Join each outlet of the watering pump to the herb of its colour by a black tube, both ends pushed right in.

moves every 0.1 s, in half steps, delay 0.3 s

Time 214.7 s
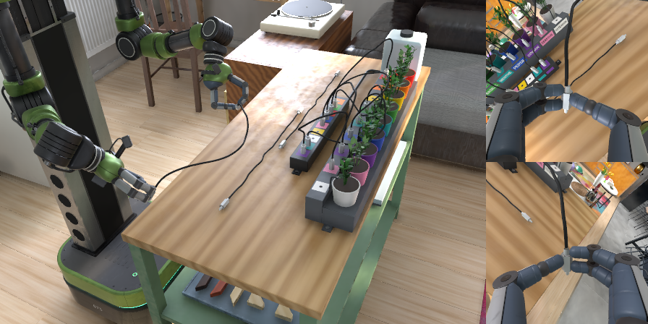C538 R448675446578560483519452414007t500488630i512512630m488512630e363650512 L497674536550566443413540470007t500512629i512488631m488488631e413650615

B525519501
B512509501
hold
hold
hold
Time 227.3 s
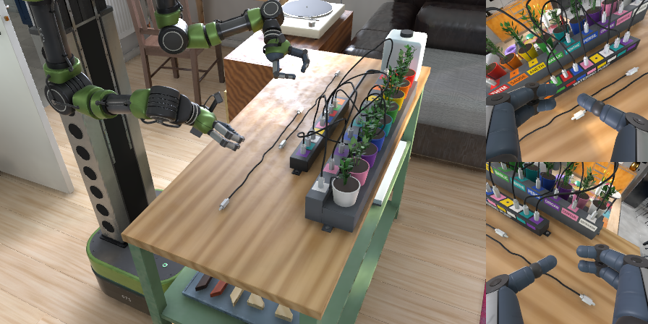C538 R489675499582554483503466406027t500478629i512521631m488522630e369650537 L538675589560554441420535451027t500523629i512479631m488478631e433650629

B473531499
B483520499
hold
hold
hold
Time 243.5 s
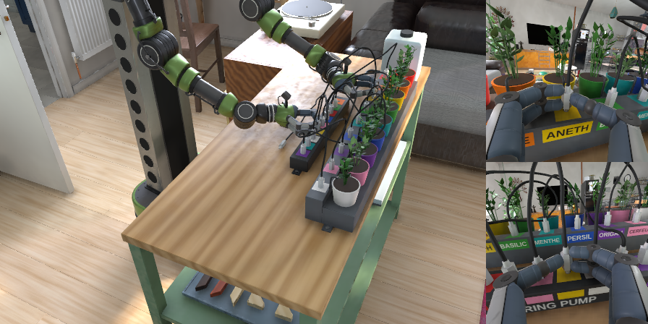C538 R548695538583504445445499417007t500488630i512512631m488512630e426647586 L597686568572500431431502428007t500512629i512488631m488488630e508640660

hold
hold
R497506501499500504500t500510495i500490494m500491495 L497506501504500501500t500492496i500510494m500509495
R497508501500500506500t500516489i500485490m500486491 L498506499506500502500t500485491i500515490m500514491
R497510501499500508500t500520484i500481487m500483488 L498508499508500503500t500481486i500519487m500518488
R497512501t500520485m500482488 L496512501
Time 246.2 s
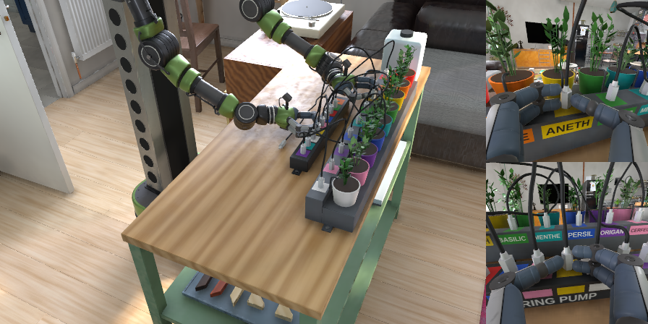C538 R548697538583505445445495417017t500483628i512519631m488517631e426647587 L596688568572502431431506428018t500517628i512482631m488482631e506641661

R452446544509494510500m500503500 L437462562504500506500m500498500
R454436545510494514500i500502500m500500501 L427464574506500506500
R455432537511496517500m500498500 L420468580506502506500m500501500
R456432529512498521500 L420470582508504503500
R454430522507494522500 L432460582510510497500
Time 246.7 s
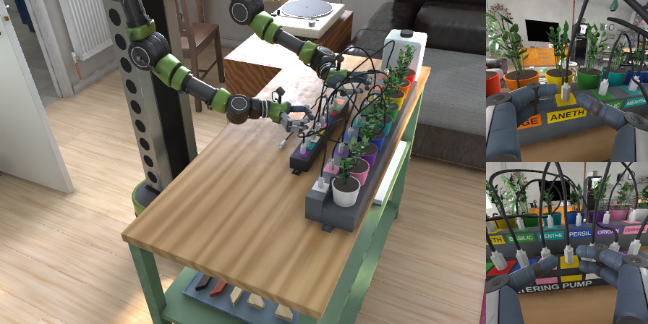C538 R541692544584510447447496415027t500478629i512521631m488524630e412650594 L588684576572506431431505428026t500522629i512479631m488477630e491648672

R452432521499486525500 L449448584516520491500
R446440519490476528500 L473446592529530489500
R438454518483466534500 L491454607543538488500
R428472512481464540500 L504472625554536492500
R420486505482468544500 L509490641560530498500
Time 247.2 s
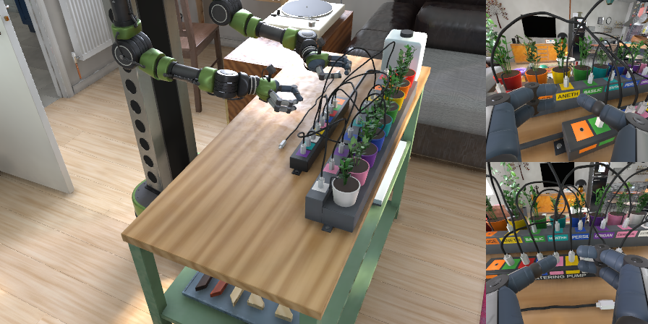C538 R533678550585525453453492412027t500478629i512521631m488522631e400650599 L575676591567511427426510434027t500522629i512478631m488478630e474650683

R415496499484476545500 L506502649562520505500
R417502494486482544500 L505508646559512508500
R431504492492488535500 L501508621547506511500
R447504494495494526500 L499508591535502508500
R468502495496496516500 L499504555521500506500
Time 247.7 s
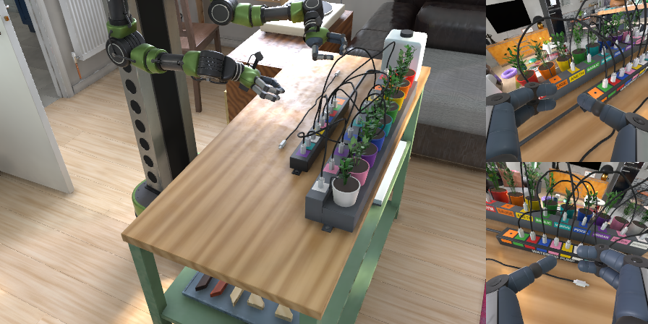C538 R519674552584543467477472407027t500478629i512521631m488522631e396650603 L574673616551537423415532458027t500522629i512478631m488478630e476650683

hold
hold
hold
hold
hold
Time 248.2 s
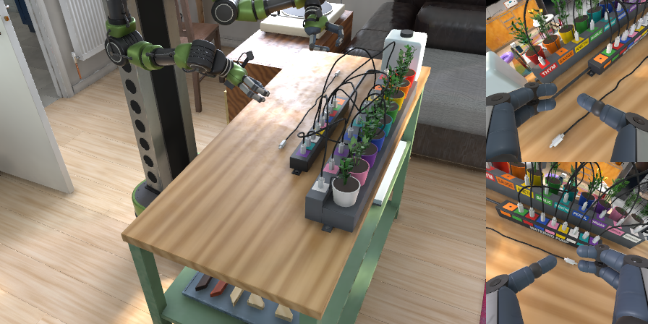C538 R510675551578554468486465407027t500478629i512521631m488522631e396650604 L574675631548554431413535466027t500522629i512478631m488478630e477650683

hold
hold
R499500502 L498500499
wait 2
B497503505
B490509520
B481517538
B474523550
B473524551
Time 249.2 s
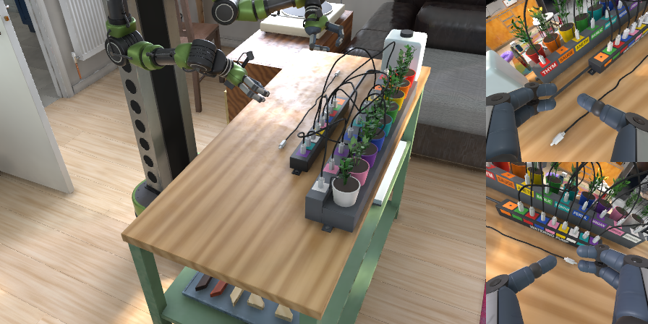C538 R511675552579554470487466407027t500478629i512521631m488522631e396650605 L574675633549554432413535465027t500522629i512478631m488478630e476650687

B478520542
L499500496 B487512524
hold
hold
hold
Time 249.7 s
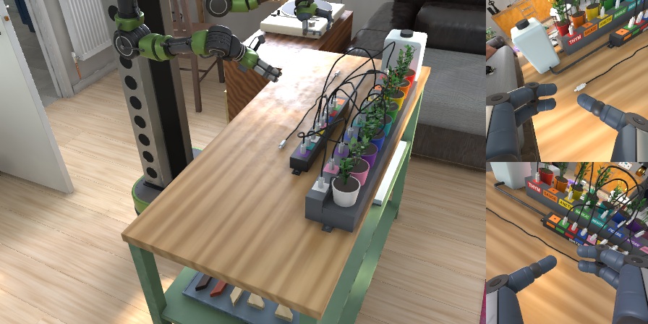C538 R523674586583553482502465407027t500478629i512521631m488522631e401650617 L572675676560553440420535451027t500522629i512478631m488478630e467650710

hold
hold
hold
hold
hold
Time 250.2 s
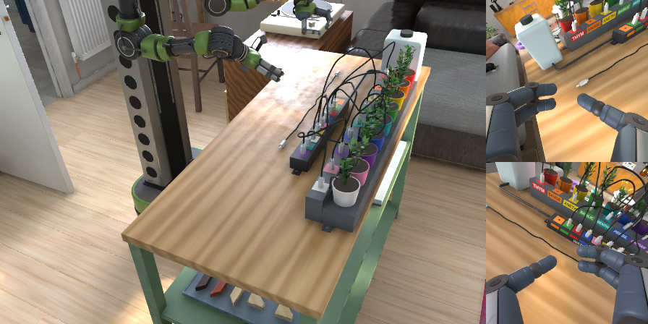C538 R523675584583554483503466406027t500478629i512521631m488522631e401650617 L572675674560554440420535452027t500522629i512478631m488478630e468650709

hold
R502510488494496504500 L501508492506504500500
R504520476484492509500 L505520487515510499500
R511538453471484517500 L511540474528518499500
R515554429459478526500 L519556460541526498500
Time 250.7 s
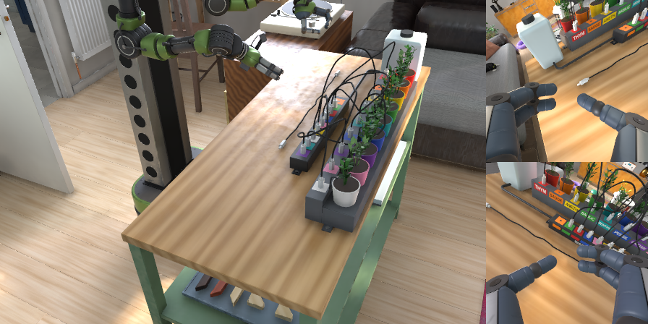C538 R523675584582554483503465406027t500478629i512521631m488522631e401650617 L572675675559554440420535452027t500522629i512478631m488478630e468650710

R517562406451472536500 L523564449552532497500
R514564395449468541500 L523564442559536496500
R506560388451466548500 L522558438561538494500
R497552384454466551500 L520550437562540493500
R485542382459466555500 L521540435564542489500
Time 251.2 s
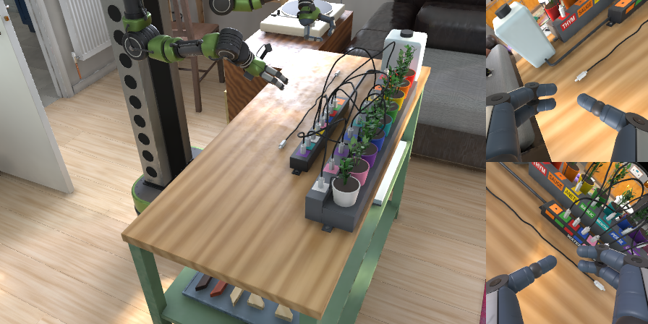C538 R526686571576562479524444421027t500478629i512521631m488522631e413650610 L576686667550569447414546477027t500522629i512478631m488478630e477649708

R478532384465466557500 L520530433562542488500
R472524388473470558500 L517522434560542487500
R470520400481474559500 L516518438554538492500
R474528425492482552500 L513526452545530499500
R482534451502488543500 L510536465535520510500
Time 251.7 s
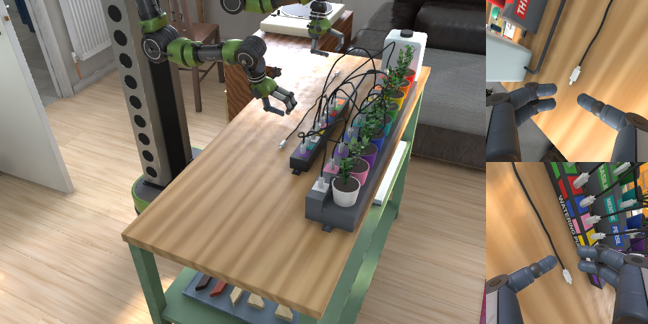C538 R525694550558578476558439445027t500478629i512521631m488522631e431647599 L580694656543583465416551518027t500522629i512478631m488478630e490646699

R488536474507494532500 L504538482524510515500
R493530489509498522500 L500532494516504514500
R496518499
L497508503502500505500
R497502503501500503500 L497502501
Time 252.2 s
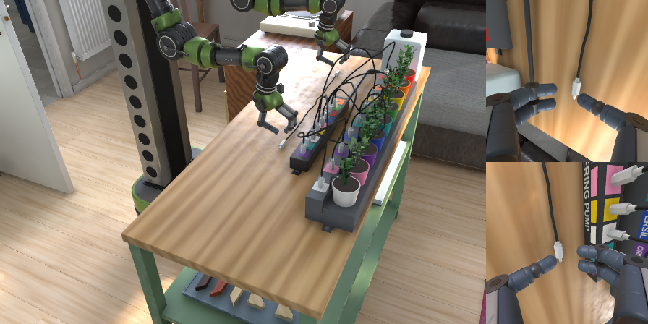C538 R521701537535591478579459455027t500478629i512521631m488522631e444641589 L582701649536592481420540544027t500522629i512478631m488478630e500641690

L497500501
hold
hold
R500498500
hold
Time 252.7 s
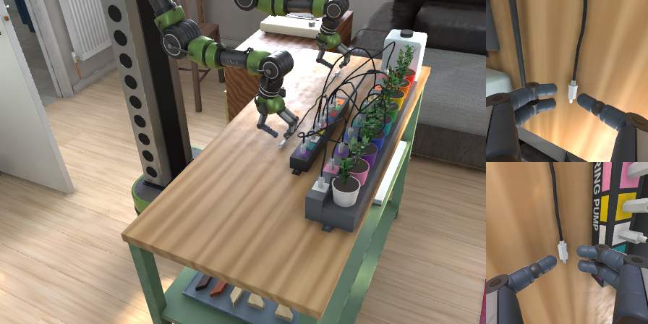C538 R520703537531593480581464454027t500478629i512521631m488522631e445640588 L582703649533593483419537545027t500522629i512478631m488478630e501640690

hold
hold
L499500504
hold
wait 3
R500510500507498511500 L500508500506500513500
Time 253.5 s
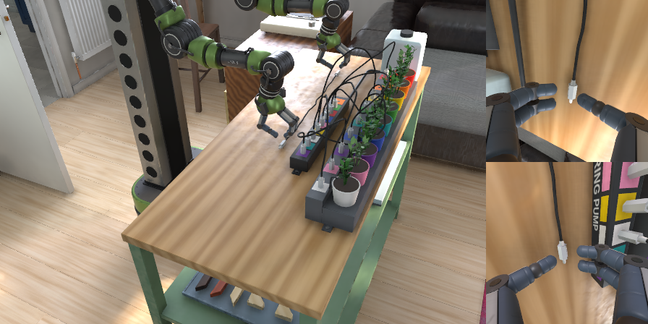C538 R520703537531593480581464454027t500478629i512521631m488522631e446640588 L582703649533593483419537545027t500522629i512478631m488478630e501640690

R500522500515498522500 L501520503513500524500
R503530499521498531500 L504528501518500534500
R503530497522498533500 L504530501519500535500
R503526499519500530500 L502526501516500531500
R500518500515500524500t500504500i500495500m500496500 L497518501514500526500t500496500i500505499m500504500
R497510503511500517500t500505500m500495500 L495510502510500519500m500505500
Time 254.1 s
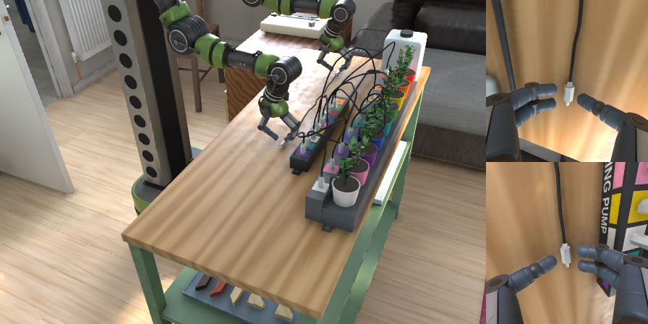C538 R521708537515598490586482452027t500478629i512521631m488522631e455633582 L583708649516598492414518548027t500522629i512478631m488478630e511633685

R495504502t500505500i500495500m500495500 L495504502506500513500t500496500i500505500m500505500
R495500502504500506500t500505500i500495500m500495500 Lt500496500i500505500m500505500
Rt500505500i500495500m500495500 Lt500496500i500505500m500505500
Rt500505500i500495500m500495500 Lt500496500i500505500m500505500
Rt500505500i500495500m500495500 Lt500496500i500505500m500505500
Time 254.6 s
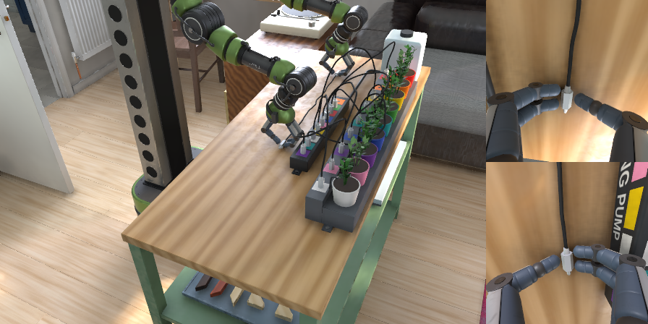C538 R521710537506600496587493452016t500483629i512516631m488516631e465623576 L582710649505600497413506548017t500518629i512484630m488484630e522623679

Rt500501499i500499499m500499499 Lt500496500i500505500m500505500
Rt500503497i500498498m500498498 Lt500499500i500501500m500501500
Lt500497498i500502498m500502498
Rt500504498i500496498m500497499 Lt500494495i500505496m500504496
Lt500492494i500507495m500506496
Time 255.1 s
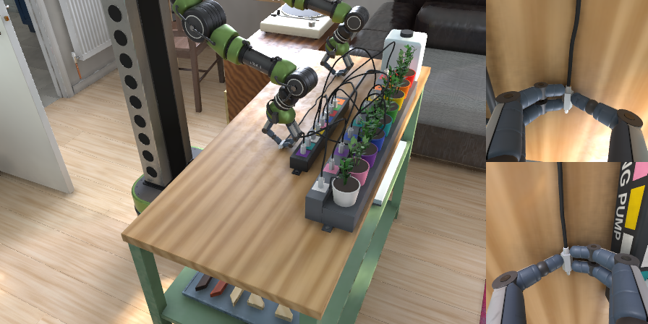C538 R521710537505600497587494452009t500486629i512513631m488513631e466622575 L582710649505600497413506548008t500514630i512489631m488489631e522622679

Lt500493496i500507496
Rm500497499 Lm500507497
hold
hold
L497496503
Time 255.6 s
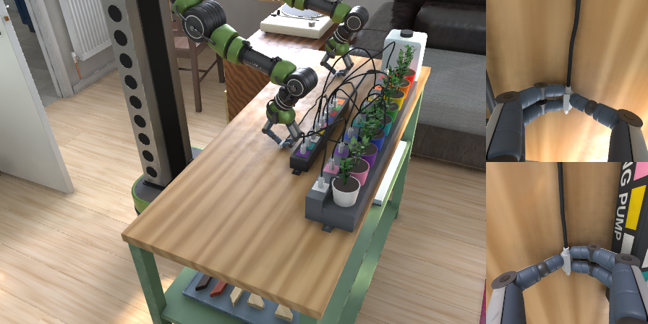C538 R521710537505600497587494451008t500487629i512512631m488513630e466622575 L582710649505600497413506548006t500512627i512489631m488488630e522622679

hold
hold
L497496501
hold
hold
R499498497496500494500 L501498498498500493500
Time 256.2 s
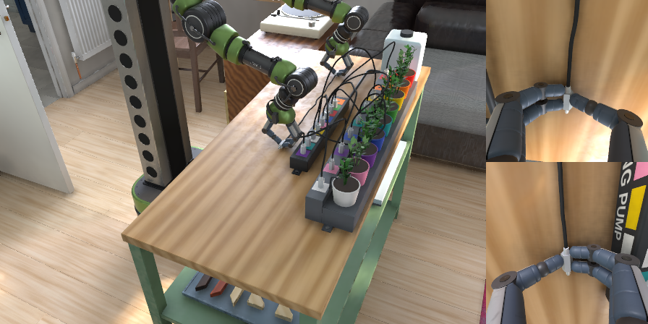C538 R521710537505600497587494452008t500487629i512512631m488513630e466622575 L582710649505600497413506548006t500512627i512489631m488489631e522623679

R502496494491500488500 L503496497494500487500
R501486496485500478500 L501486498487500476500
R498474499480502467500 L496474499481498465500t500495498i500508495m500507496
R492464512481508459500 L483464494474494461500
R485456524486514455500 L469458487467488461500
R483454541496524452500 L453454472460478469500
R486454552508534448500 L441452458451468476500
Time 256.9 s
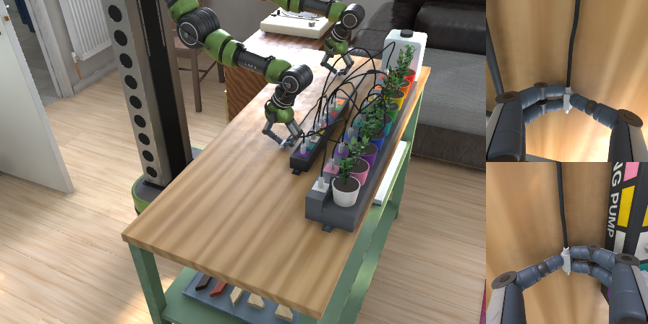C538 R522709536517598489585480452008t500487629i512512631m488512631e454634582 L583708648518598491414520547006t500512628i512489631m488489631e510634685

R486446563518540445500 L427444448444462484500
R481436570526542446500 L417436447439460491500
R477422577530540445500 L407422452437460497500
R472410579533538448500 L400410458437462503500
R469404580535534451500 L398404465440466508500
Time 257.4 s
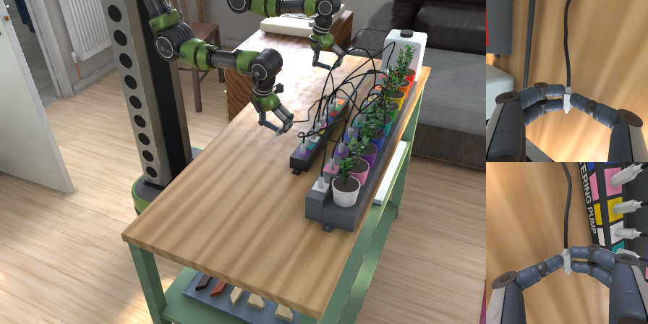C538 R519699545546587484563455436008t500487629i512512631m488512631e433646595 L574699641540586469414547521006t500512628i512489631m488489631e488646696

R468402578533530456500 L399402472445470512500
R471416564527524465500 L416416480455478512500
R478434549520516473500 L436434488467484509500
R485458531 L462460493479490505500
R492478516507504492500 L480480497
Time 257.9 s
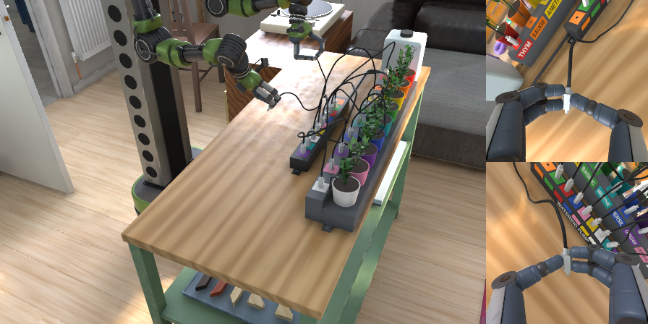C538 R514682560569572487529457415008t500487629i512512631m488512631e415650608 L555681632549571449413545480006t500512628i512489631m488489631e468650706

hold
R499498502
hold
hold
Lt500495499i500508494m500507495
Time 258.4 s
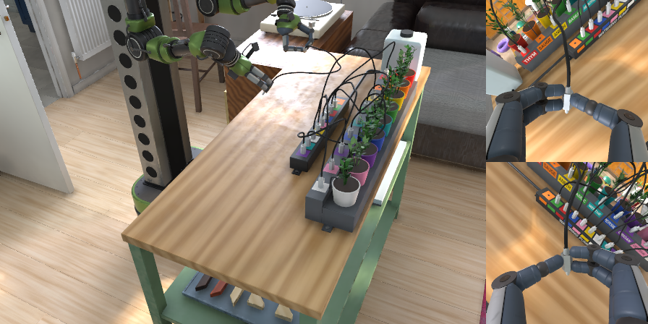C538 R512675565574566488521461410008t500487629i512512631m488512631e411650611 L549675631550566444413540470006t500512628i512489631m488489631e463650709

hold
L499500502
R500500500
L500500500
hold
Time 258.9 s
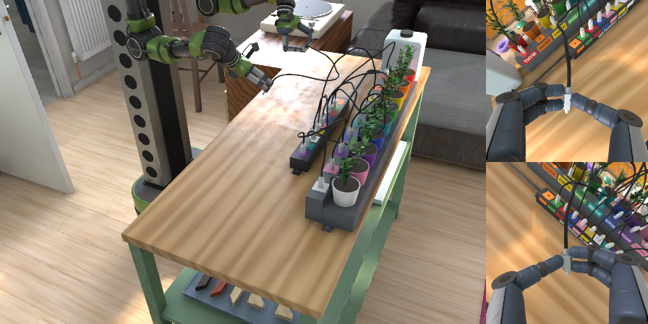C538 R512675565574566488521461410008t500487629i512512631m488512631e411650611 L549675631550566444413540470007t500513629i512489630m488489630e463650709

hold
hold
hold
hold
B505507500
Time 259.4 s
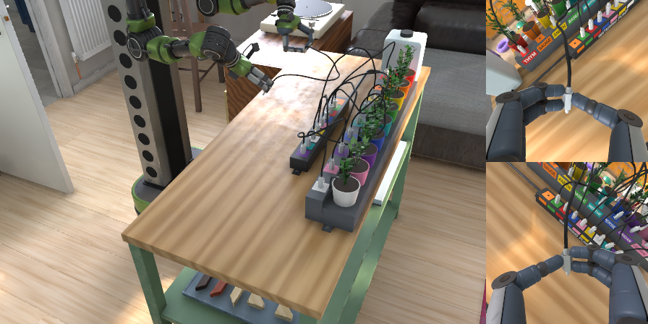C538 R512675564574566488521461410008t500487629i512512631m488512631e412650611 L549675631550566444413540470007t500514629i512489630m488489630e463650709

B514518501
B524530501
B529538501
Lt500493496i500508495m500506496 B530539501
L503502503 B526534501
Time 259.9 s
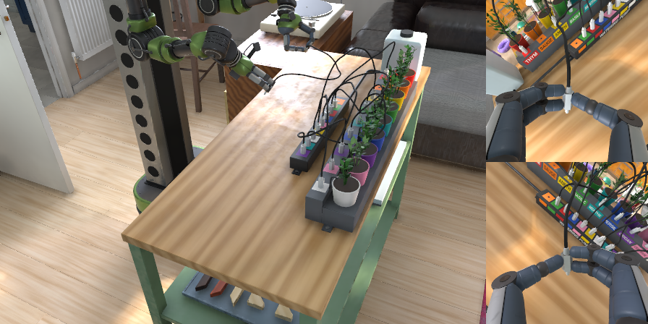C538 R516675566575566489521461410008t500487629i512512631m488512631e419650614 L553674632550566444414541470007t500514629i512489630m488489630e471650712

B518522501
B507509500
hold
hold
L498498499500500500500
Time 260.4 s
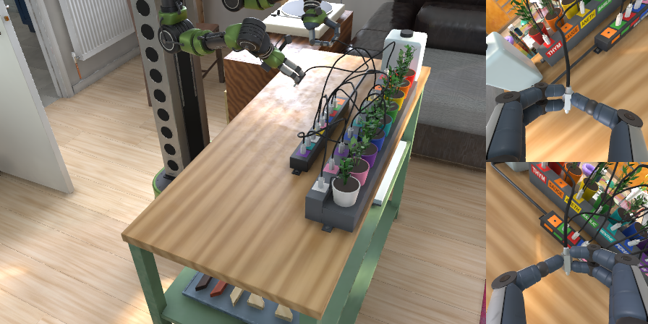C538 R539675577574567489522461411008t500487629i512512631m488512631e436650622 L576676643550566444413539469007t500513629i512489630m488489630e488650720

hold
hold
hold
Rt500503499i500497499m500497498
hold
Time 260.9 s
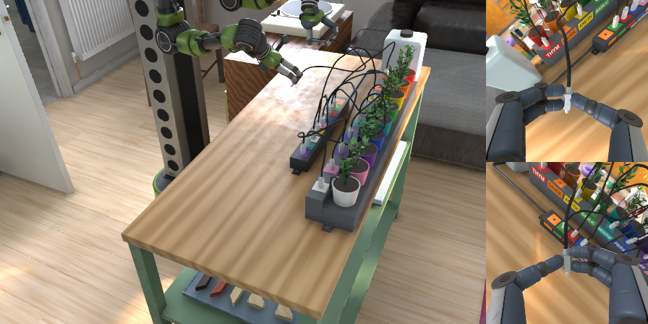C538 R537675575574566489521461410008t500487629i512512631m488512631e436650621 L573675641550566444413540470007t500513629i512489630m488489630e487650719

hold
hold
Rt500504498i500496498m500496498
hold
Rt500506498i500495498
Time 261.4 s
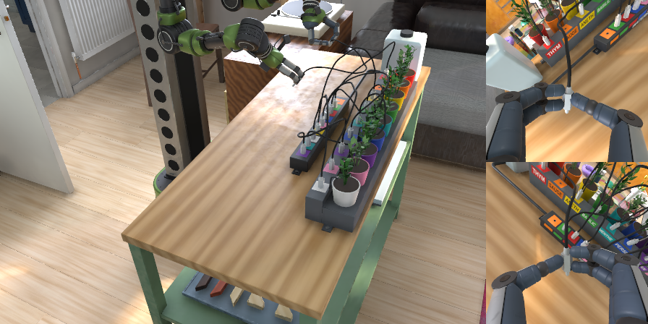C538 R537675575574566489521461410008t500487629i512512631m488512630e436650621 L573675642550566444413540470007t500513629i512489630m488489630e487650720

hold
R504496506501500496500t500506497i500494497m500495498 L496498501
R519494513501498490500 L494500498497502501500
R543490528506496479500t500507496i500493496m500493497 L492502493492504504500
R570486547508494467500 L492504487485506505500
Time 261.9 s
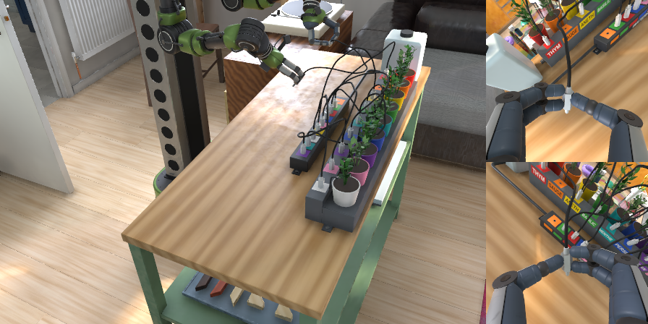C538 R537675575574566489521461410007t500488630i512512631m488512630e436650621 L573675642550566444413539470007t500513629i512489630m488489630e487650720

R593480561512494453500t500508495i500492495m500493496 L492504482478506507500
R606474572515496446500 L490504480474506508500
R611470576519502441500 L490504480471506511500
R613468577522508438500 L491502478466504511500
R607474570527518437500 L495498479462502512500
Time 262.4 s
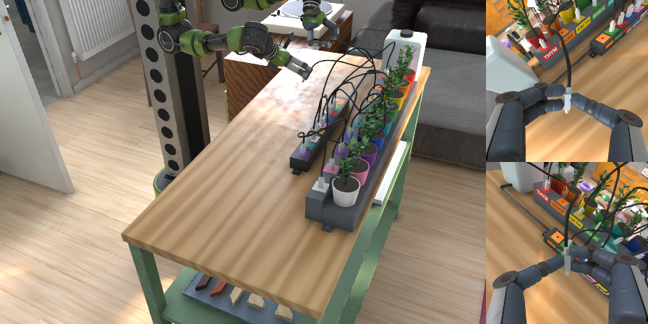C538 R549673583585552494517462409007t500488629i512512631m488512631e436650621 L572675639546563437411534469007t500513629i512489630m488489630e487650720

R595484562532528441500 L499494480458500510500
R577508545532540452500 L504492484455498512500
R559536530532550465500 L508490488454496511500
R550562509527552478500 L515490488456494510500
R547576493521548488500t500507497i500491495 L520494486459492507500
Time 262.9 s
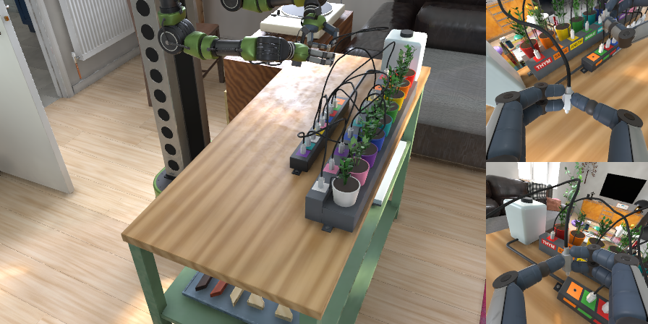C538 R571667597598515491495476403006t500489628i512512631m488512631e437650622 L571675634541549423409520465007t500513629i512489630m488489630e486650720

R559570477513536494500 L523500476467492503500
R579552463506524496500 L525510465475496499500
R597534456499512496500 L524516456481498495500
R605520451498504495500 L524518451485498495500
R600514453498502495500 L521516454487498493500
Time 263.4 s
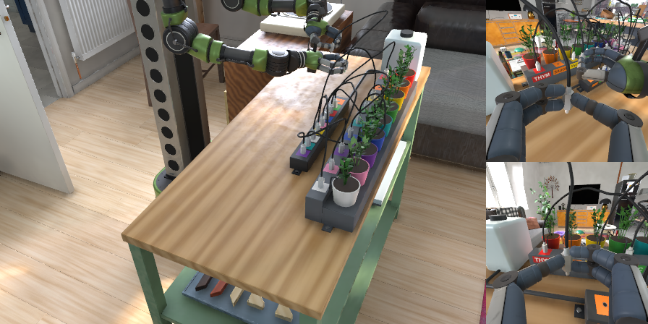C538 R582677597593506463464494407006t500488629i512512631m488512631e445650620 L575674631542528414410504457007t500513629i512489630m488489630e488650719

R587508459498500495500 L516514461491500495500
R566504471498500495500 L510510472493500495500
R544500478 L505506481
R524498487 L502504488496500499500
R511498493
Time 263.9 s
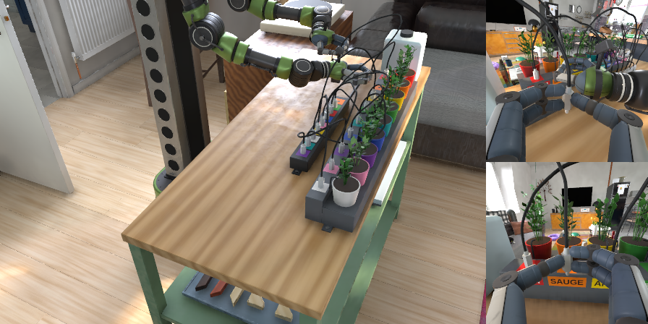C538 R603682588592501460460494408006t500488629i512512631m488512631e469643614 L580677622543518412410504456007t500513629i512489630m488489630e495650716

hold
hold
hold
hold
hold
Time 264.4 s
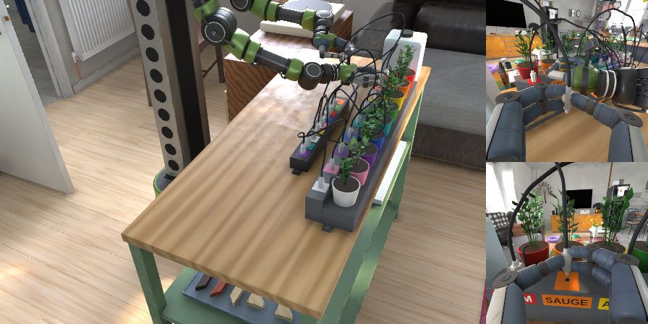C538 R607682586592500460460494408006t500488629i512512631m488512631e474641612 L580678620544517412410503456007t500513629i512489630m488489630e496650715

hold
L498496499
hold
hold
Rt500506498i500491494
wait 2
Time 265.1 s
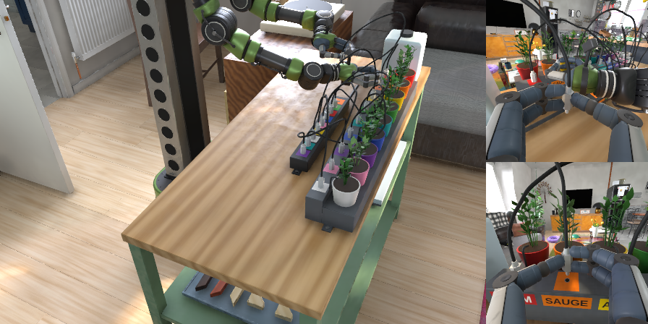C538 R607682586592500460460494408007t500488629i512512631m488512631e474641612 L580678620544517412410503456007t500513629i512489630m488489630e496650715

R497504501
R497510501
R497514501
R497514501
R497514501
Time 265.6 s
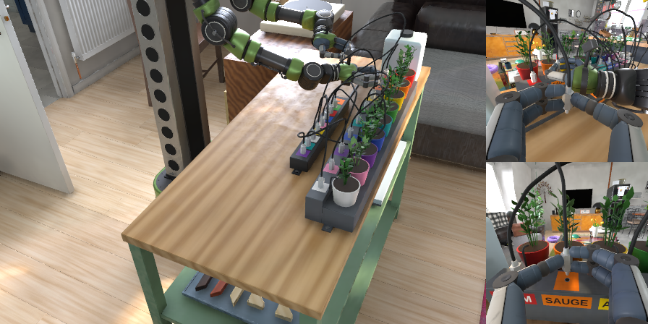C538 R607683586592500460460494408007t500488630i512512631m488512631e475640612 L580678620544517412410503456007t500513629i512489630m488489630e496650715

R497512501
R497512503
R497510501
hold
R496508501
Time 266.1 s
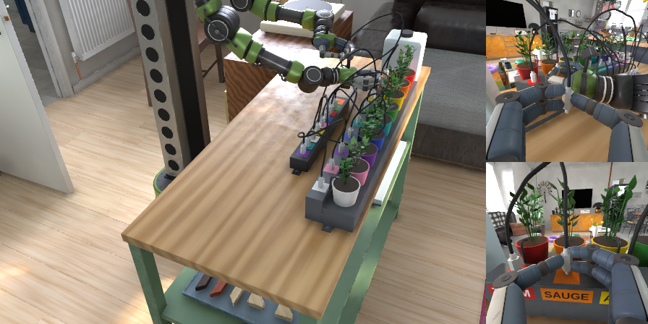C538 R607685586592500460460494408007t500488630i512512631m488512631e477639611 L580678620544516412410503456007t500513629i512489630m488489630e496650715

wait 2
R496506501
Rt500510495i500489493m500491495
R496506501501500503500t500517489i500484489m500486491
R497506501505500504500t500520484i500481486m500482488
R497508501t500520485
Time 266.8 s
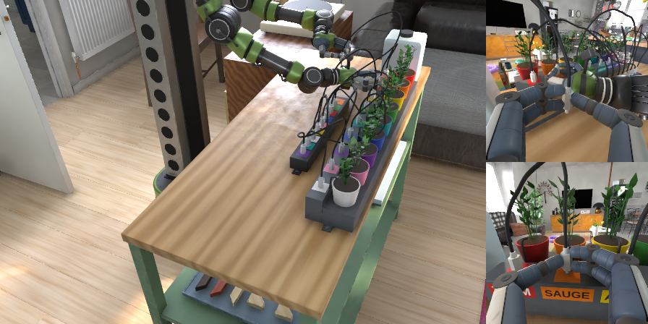C538 R607686586592500460460494408007t500488630i512512631m488512630e478639611 L580678620544516412410503456007t500513629i512489630m488489630e496650715

R496510501505502504500t500518487i500480485m500481487
R494516500t500516490i500479485
R493524502503500503500
R491530501
R490532503
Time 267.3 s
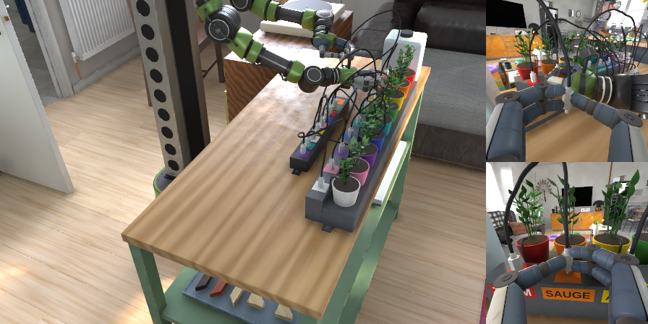C538 R607687586591502460460496409004t500491626i512512631m488512631e478639611 L580678620544516412410503456007t500513629i512489630m488489630e496650715

R489534502t500518486i500481488m500482488
R489536502
hold
R490532503
hold
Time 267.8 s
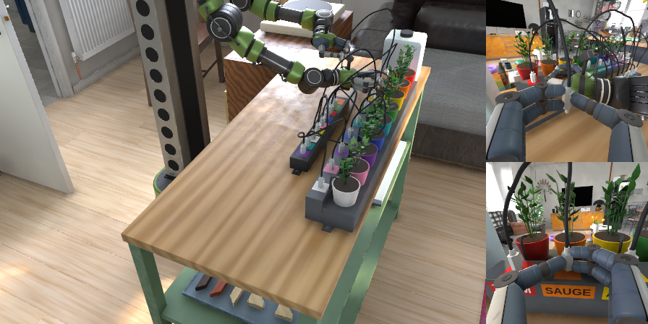C538 R607688586592502460460496408004t500491626i512512631m488512631e480637611 L580678620544516411410503456007t500513629i512489630m488489630e497650715

hold
hold
hold
hold
hold
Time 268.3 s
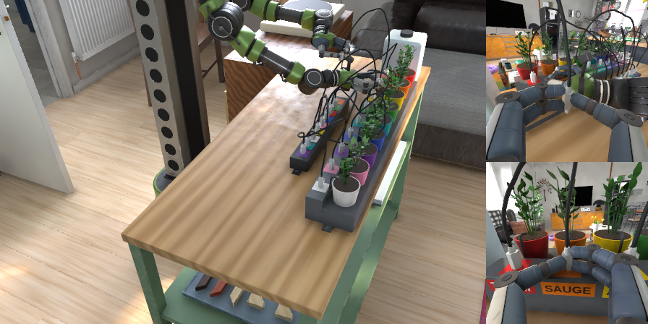C538 R607688586592502460460495408004t500491626i512512631m488512631e481637610 L580678620544516411410503456007t500513629i512489630m488489630e497650715

hold
Lm500506497
hold
hold
hold
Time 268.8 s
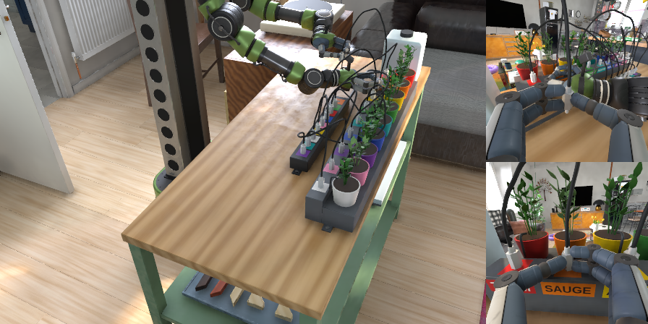C538 R607688586592502460460495408004t500491626i512512631m488512631e481637610 L580678620544516411410503456007t500513629i512489630m488489630e497650715

R493514502502500501500t500512492i500487493m500487493 L500500500
R497502501500500500500t500503499i500496499m500497499 L498498499
R497498501t500499500i500501500m500501500
Rt500497500i500502500m500502500 L498498499
R497500501t500496500i500503500m500503500 L497498501
R494500504t500494501i500505500m500506500
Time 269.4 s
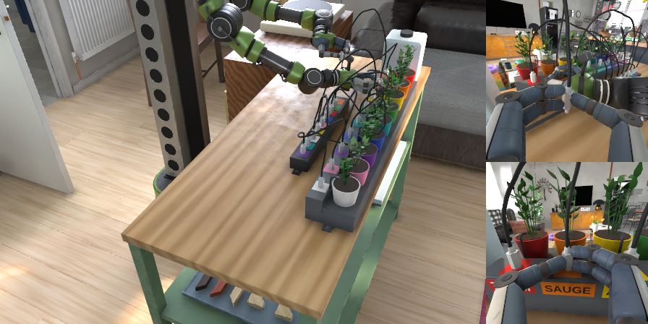C538 R607688587592502460460494408006t500490626i512513632m488513632e479638611 L580677620544516412410503456007t500513629i512489630m488489630e496650715

R485498507t500492502i500505499m500506500
R474494514t500495503m500506500
R456484522501498503500t500497502i500501499m500504499
R438470531502498505500t500496501i500503500m500505499
R415464542504498508500i500502500m500503500
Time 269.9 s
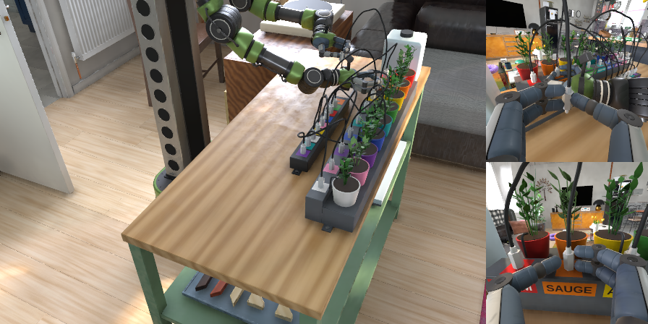C538 R606688587592502460460495408020t500482628i512519631m488519631e476640612 L580677620544517412410503456007t500513629i512489630m488489630e496650716

R394462547504500508500t500497500m500501500
R384460544502500507500m500499500 L499500497
R385456529 L499500491498500499500
R406446490494494500500 L498504476
R429440449486488497500m500499500 L495506460496500499500
